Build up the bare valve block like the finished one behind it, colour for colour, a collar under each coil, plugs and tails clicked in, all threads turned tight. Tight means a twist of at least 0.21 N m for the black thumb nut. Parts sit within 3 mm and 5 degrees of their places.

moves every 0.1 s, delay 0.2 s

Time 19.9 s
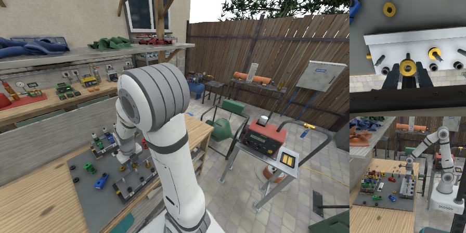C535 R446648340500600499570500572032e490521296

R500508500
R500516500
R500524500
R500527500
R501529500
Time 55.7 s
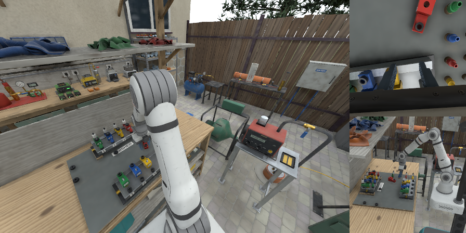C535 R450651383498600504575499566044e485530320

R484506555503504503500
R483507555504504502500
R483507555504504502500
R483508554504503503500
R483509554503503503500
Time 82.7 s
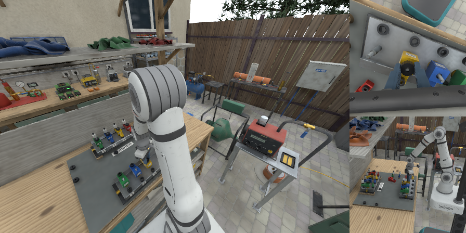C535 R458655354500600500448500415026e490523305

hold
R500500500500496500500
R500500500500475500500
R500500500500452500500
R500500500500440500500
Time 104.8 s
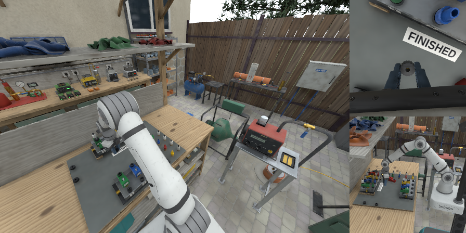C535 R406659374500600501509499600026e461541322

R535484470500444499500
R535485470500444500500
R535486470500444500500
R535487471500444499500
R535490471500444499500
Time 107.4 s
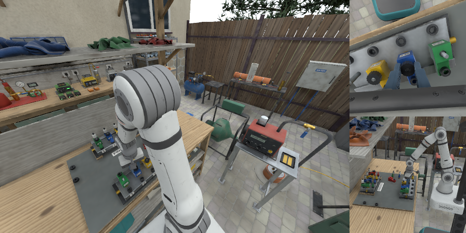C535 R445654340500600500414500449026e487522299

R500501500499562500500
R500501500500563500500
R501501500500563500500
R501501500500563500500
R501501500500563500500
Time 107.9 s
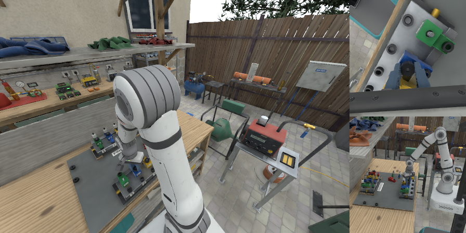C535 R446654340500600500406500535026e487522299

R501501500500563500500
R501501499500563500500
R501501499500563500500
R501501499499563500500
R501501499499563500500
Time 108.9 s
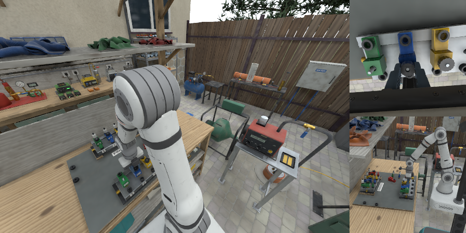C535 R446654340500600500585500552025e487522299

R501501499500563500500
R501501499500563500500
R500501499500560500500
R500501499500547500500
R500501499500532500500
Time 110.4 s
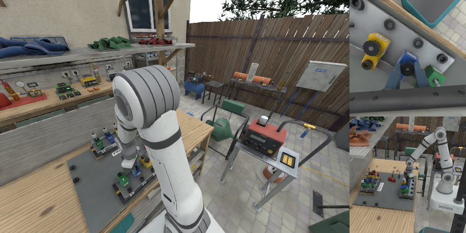C535 R446654340501600500466500406029e486523300

hold
R500500500500496500500
R500500500500475501500
R500500500500452500500
R500499500500440500500
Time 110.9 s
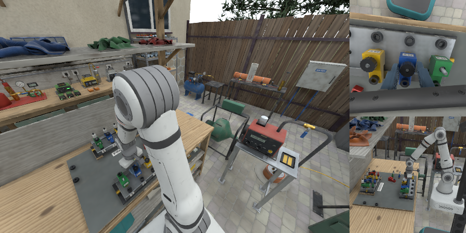C535 R446655340501600500447500415035e486523300

R500499500500438500500
R500499500500438500500
R500500500500438500500
R500500500500437500500
R500500500500437500500
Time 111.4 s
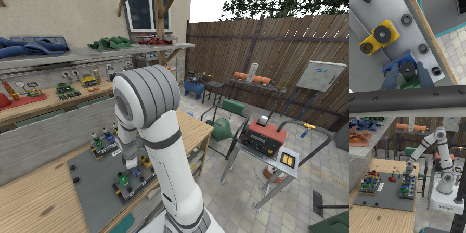C535 R445654340500600500552499414035e486523300

R501499500500438500500
R500499500500438500500
R500500500500438500500
R500500500500437500500
R500500500500437500500
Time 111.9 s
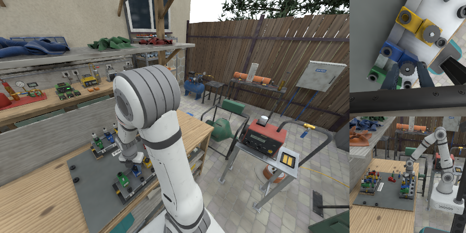C535 R446654340500600500600500498035e487522299

R500499500500438500500
R500499500500438500500
R500500500500437500500
R500500500501437500500
R500500500501438500500
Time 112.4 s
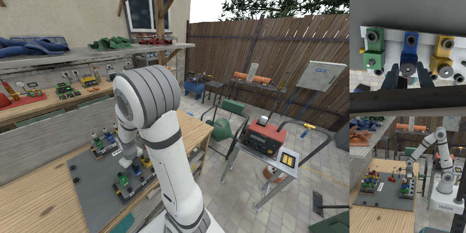C535 R446654340500600499545501589035e487522299

R501499500500438500500
R501499500500438500500
R500500500500437500500
R500500500500437500500
R500500500500438500500
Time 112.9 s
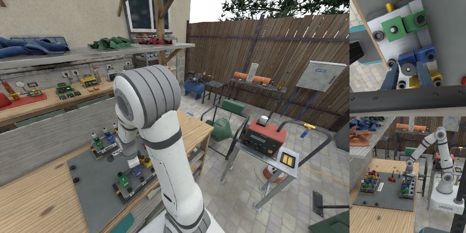C535 R446654340500600499439501579035e487522299

R500499500501438500500
R500499500501437500500
R500499500500441500484
R500500500500463500500
R500500500500486500500
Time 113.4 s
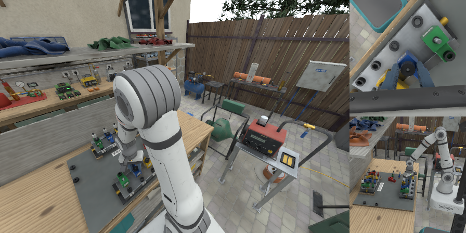C535 R446654340500600500405500469035e487522299

hold
hold
R500500500500500500493
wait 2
R500500500500525500500
R500500500500550500504
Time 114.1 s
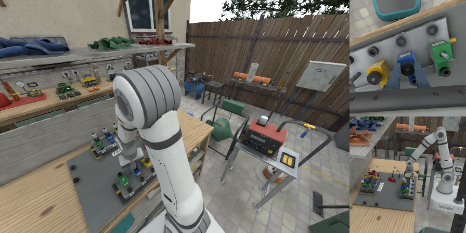C535 R446654340500600500414500448025e487522299

R500500500500562500500
R501500500500562500500
R501500500500562500500
R501500500500562500500
R501500500500563500500
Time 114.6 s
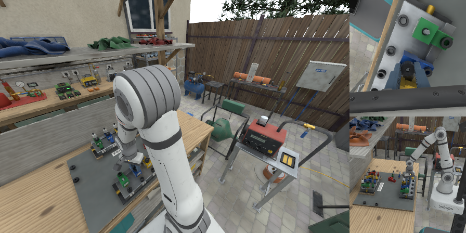C535 R446654340501600500411501545025e487522299

R501500500500563500500
R501500500500562500500
R501500499500562500500
R501500499500563500500
R501500499500563500500
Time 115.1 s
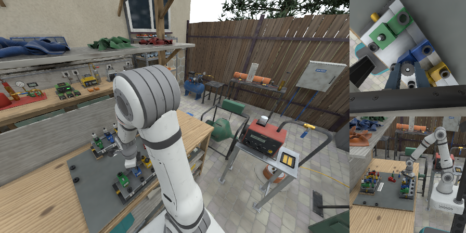C535 R446654340501600500490501600025e487522299

R501500499500562500500
R501500499500562500500
R501500499500563500500
R501500499500563500500
R501500499500563500500
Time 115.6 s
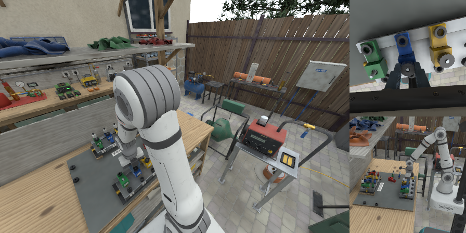C535 R446654340500600499591500542025e487522299

R501500499500560500500
R501500499500546500500
R501500499500530500500
R501500499499522500500
R500500499499521500500
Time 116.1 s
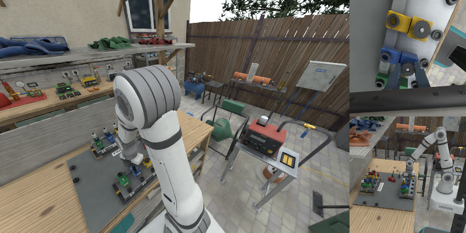C535 R446654340500600500589500455025e487522299

R500500499500521500500
R500500499500523500500
R500500499500537500500
R500500499500552500500
R500500499499560500500
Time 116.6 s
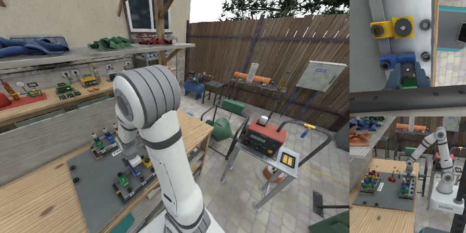C535 R446654340500600500559500420025e487522299

R500500499499562500500
R500500499500563500500
R500500499500559500510
R500500499499538500500
hold
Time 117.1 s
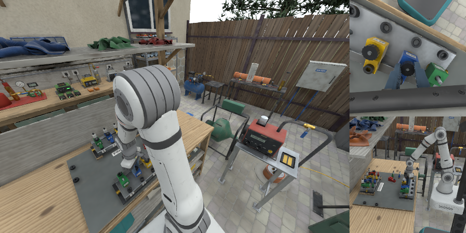C535 R446654340501600500457500410025e487522299

R500500500500502500500
R500500500500496500500
R500500500500475500500
R500500500500452500500
R500500500500440500500
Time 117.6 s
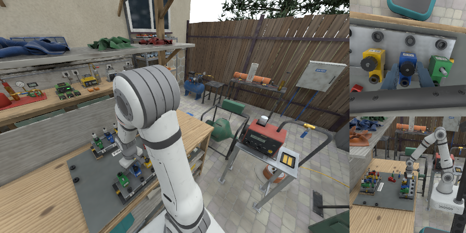C535 R446654340501600499457500410035e486523300

R500500500500438500500
R500500500500438500500
R500500500500438500500
R500499500500437500500
R500499500500437500500
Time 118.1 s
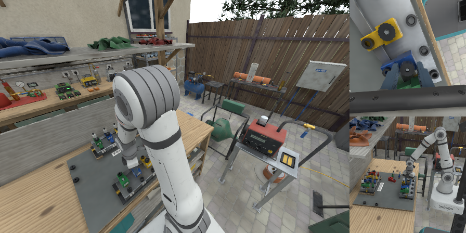C535 R446654340501600500552499414035e486523300

R500500500500438500500
R500500500500438500500
R501500500500438500500
R501500500500437500500
R500500500500437500500
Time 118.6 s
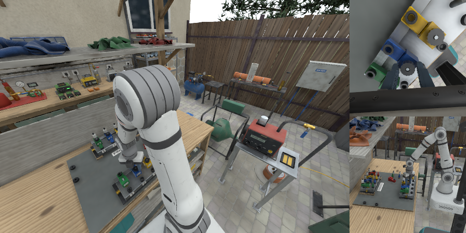C535 R446654340500600500598500520035e487522299

R500500500500438499500
R500500500500438499500
R500500500500438500500
R500500500500437500500
R500499500500437500500
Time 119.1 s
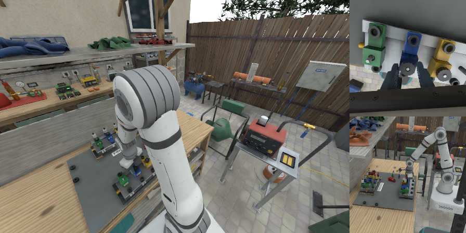C535 R446654340500600499524500597035e487523300

R500499500500438500500
R500500500500438500500
R500500500500438500500
R500500500500437500500
R500500500500437500500
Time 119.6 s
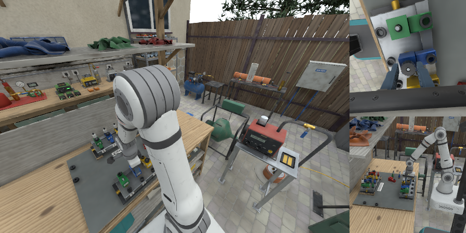C535 R446654340501600499423501564035e486523300

R500500500500438500500
R500500500500438500500
R500500500500442501484
R500500500500462501500
R500499500500485500500
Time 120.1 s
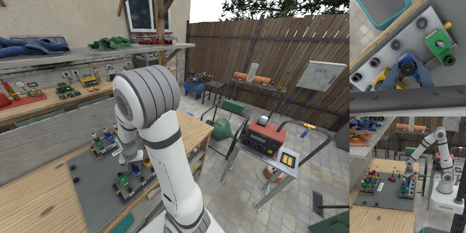C535 R446654340501600499405501469035e486523300

hold
hold
hold
hold
R500499500500500500490
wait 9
R500498500500525500500
R500498500500550500500
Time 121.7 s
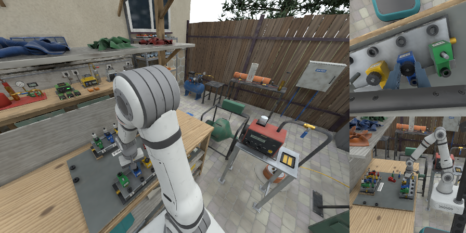C535 R446654340500600499414500448027e486523300

R500499500500562500500
R501499500500562500500
R501499500500562500500
R501499500500562500500
R501499500500563500500
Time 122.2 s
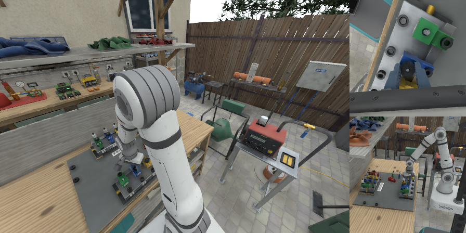C535 R446654340500600500411500545027e487522300

R501499500500563500500
R501499500500562500500
R501499499500562500500
R501499499500563500500
R501499499500563500500
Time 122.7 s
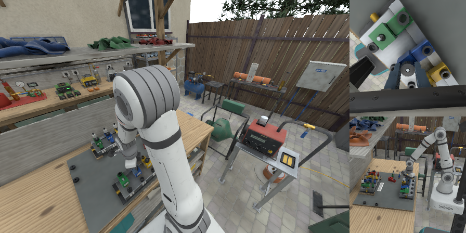C535 R446654340500600500490500600027e487523300

R501499499500562500500
R501499499500562500500
R501499499500563500500
R501499499500563500500
R501499498500563500500
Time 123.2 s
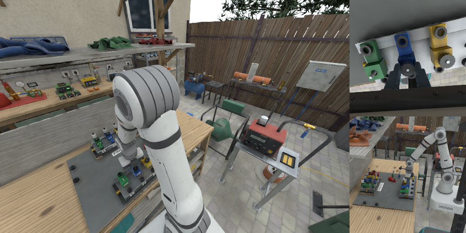C535 R446654340500600500585500552027e486523300

R501499498500562500500
R501499498500562500500
R501499498500563500500
R500499498500563500500
R500499499500562500500
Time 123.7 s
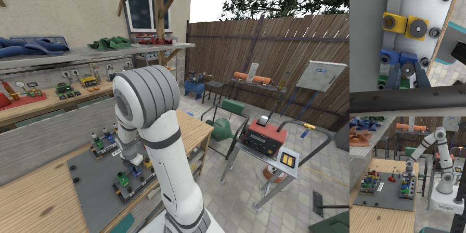C535 R446655340501600500577499436027e486523300

R500499499500562501500
R500499499500563500500
R500499499500563500500
R500499499500558500510
R500499499500537500508
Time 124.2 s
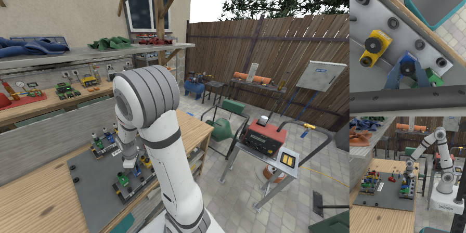C535 R446655340501600499476500403027e486523300

R500499499500515500500
R500499500
R500500500500496500500
R500500500500475500500
R500500500500452500500
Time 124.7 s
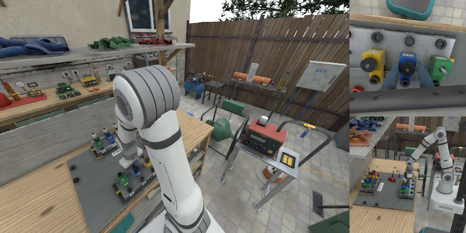C535 R446654340500600499446500416035e486523300

R500499500500440500500
R500500500500438500500
R500500500500438500500
R500500500500438500500
R500499500500437500500
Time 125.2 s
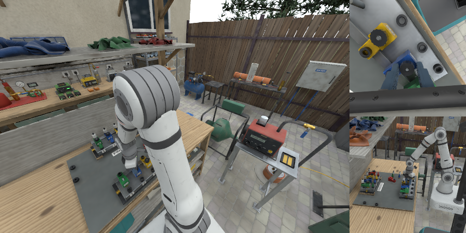C535 R446654340501600500542499409035e486523300

R501500500500437500500
R501500500500438500500
R500500500500438500500
R500500500500437500500
R500500500500437500500
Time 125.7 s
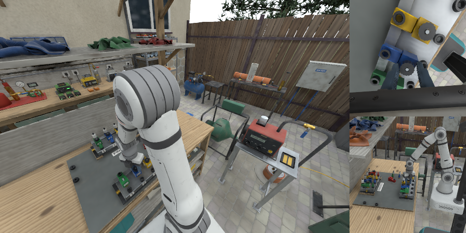C535 R446654340500600500600500498035e487522299

R500500500500438500500
R500499500500438500500
R500499500500438500500
R500500500500437500500
R500500500500437500500
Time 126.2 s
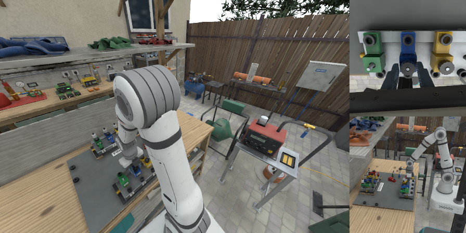C535 R446654340500600499545501589035e487522300

R500500500501438500500
R500500500501438500500
R500500500500437500500
R500500500500437500500
R500500500500438500500
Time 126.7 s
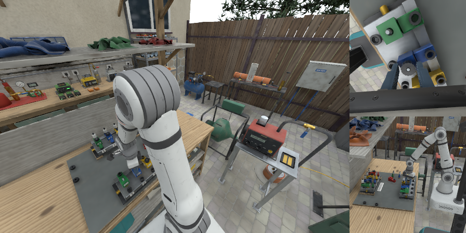C535 R446654340500600499439501579035e486523300

R500499500501438500500
R500499500500438500500
R500500500500438500500
R500500500500442500484
R500500500500462500500
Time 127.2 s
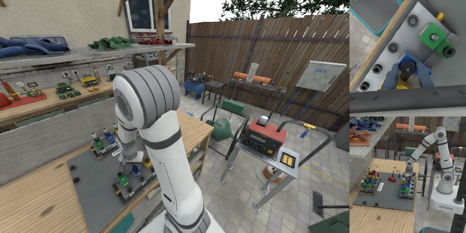C535 R446654340500600499402500480035e486523300

R500500500500485500500
R500500500
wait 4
R500501500
hold
hold
R500501500500525500500
R500501500500550500500
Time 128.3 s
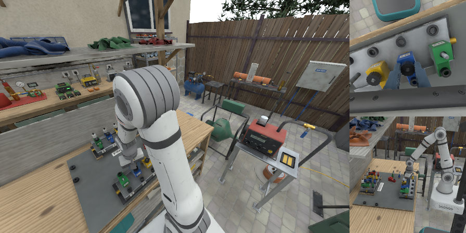C535 R446654340501600499414500449027e486523300

R500501500500561500500
R501501500500562500500
R501501500500563500500
R501501500500564500500
R501501500500564500500
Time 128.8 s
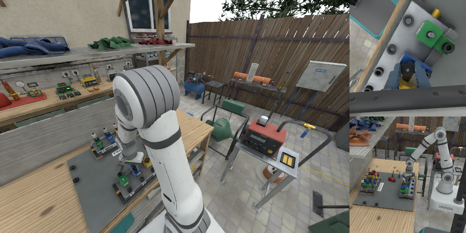C535 R446654340500600499403500523027e486523300

R501501500500563500500
R501501500500563500500
R502501500500563500500
R502501499500563500500
R502501499500563500500
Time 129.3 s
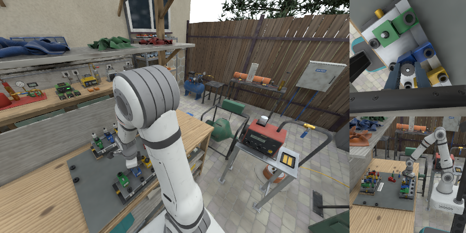C535 R445654340500600499490501600027e486523300

R502501499500563500500
R502501499500563500500
R501501499499564500500
R501501498499564500500
R501501498499563500500
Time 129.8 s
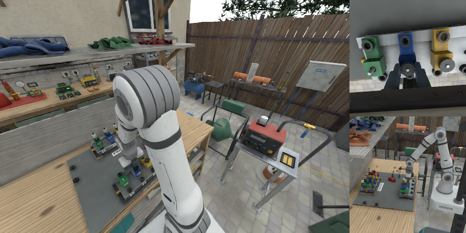C535 R446654340500600500585500552027e486523300

R501501498499563500500
R501501498499563500500
R500501498499563500500
R500501498500563500500
R500501498500563500500
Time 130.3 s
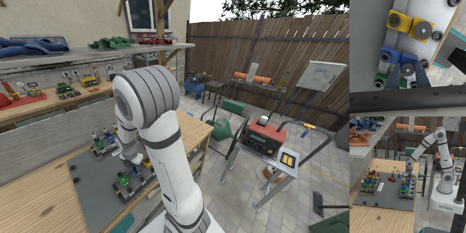C535 R446654340501600500590499455027e486523300

R500501499500563501500
R500501499500563501500
R500501499500563500500
R500501499500559500510
R500501499500538500508
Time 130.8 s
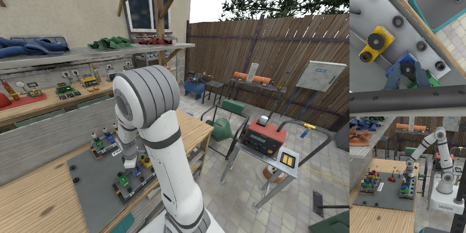C535 R446655340500600500488500401027e486523300

R500501500500515500500
R500500500
R500500500500496500500
R500500500500476500500
R500500500500454500500
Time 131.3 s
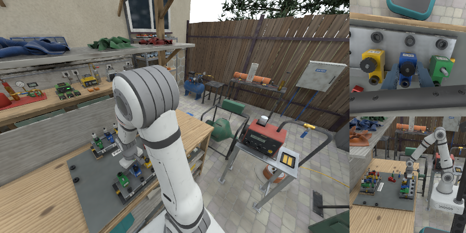C535 R446655340500600500446500416035e486523300

R500499500500442500500
R500499500500440500500
R500500500500440500500
R500500500500440500500
R500500500500440500500
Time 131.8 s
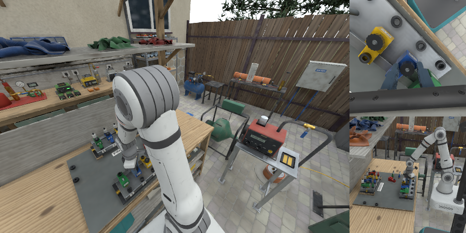C535 R446655340500600500518500402035e486523300

R500500500500440500500
R500500500500440500500
R500500500500439500500
R501500500500439500500
R501500500500440500500
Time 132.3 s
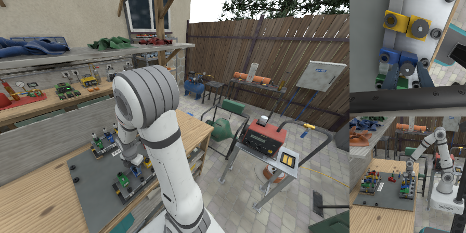C535 R446655340500600500598500480035e486523300

R500500500500440500500
R500499500500440500500
R500500500500440500500
R500500500501443500484
R500500500501463500500
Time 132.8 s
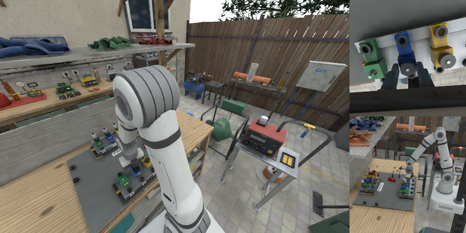C535 R446655340500600499571501570035e486523300

hold
hold
hold
hold
R500500499500500500491
